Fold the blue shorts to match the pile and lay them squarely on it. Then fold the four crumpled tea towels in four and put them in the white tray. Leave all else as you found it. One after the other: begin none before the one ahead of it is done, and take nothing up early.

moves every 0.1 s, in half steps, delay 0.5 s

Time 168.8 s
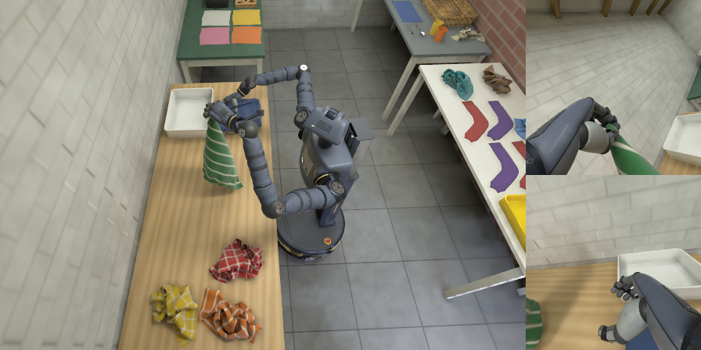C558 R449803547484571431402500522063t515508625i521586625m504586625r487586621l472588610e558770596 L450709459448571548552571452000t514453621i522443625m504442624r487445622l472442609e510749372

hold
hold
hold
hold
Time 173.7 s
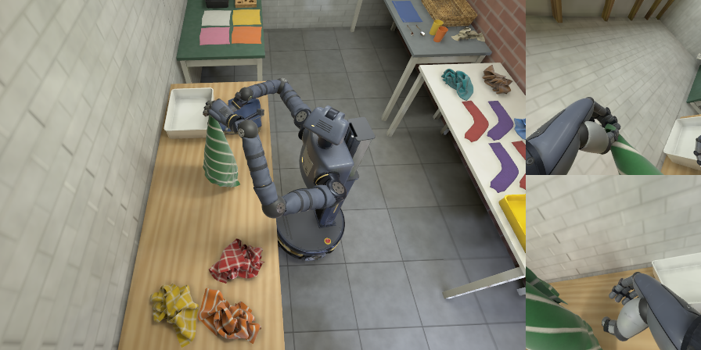C558 R444785501486560421402500518038t515521624i521573625m504574625r487574621l472576609e521794588 L450709459448571548552571452000t514453621i522443625m504442624r487446622l472443609e510749372

hold
hold
R498498490
R496498480
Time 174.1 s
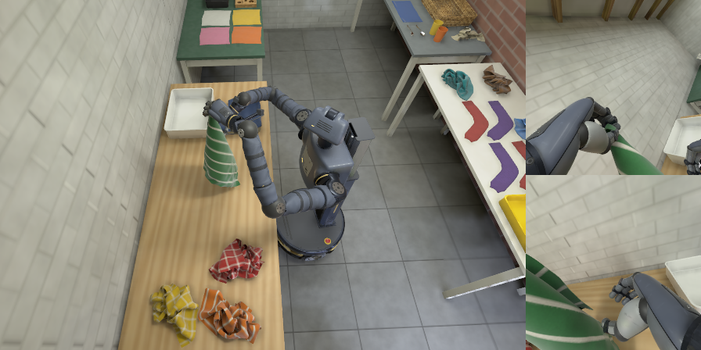C558 R443781489486557419401500517038t514520624i521573625m504574625r487574621l472576609e511797582 L450709459448571548552571452000t514453621i522443625m504442624r487446622l472443609e510749372

R491498469e472502479
R488500461
R488500456
R488500456
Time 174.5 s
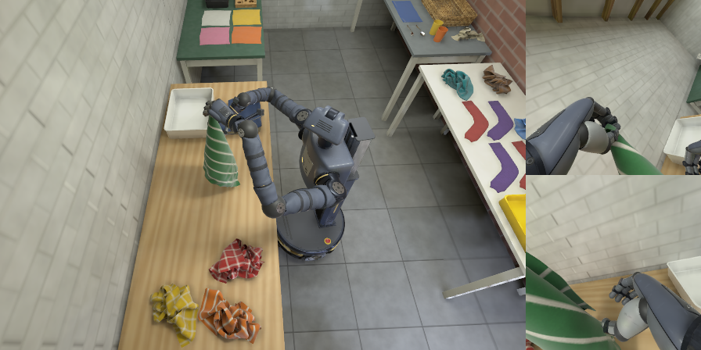C558 R442781489486557419401500517038t514520624i521573625m504574625r487574621l472576609e511798581 L450709459448571548552571452000t514453621i522443625m504442624r487446622l472443609e510749372

R487498458
R489498459
R492498467
R495500475
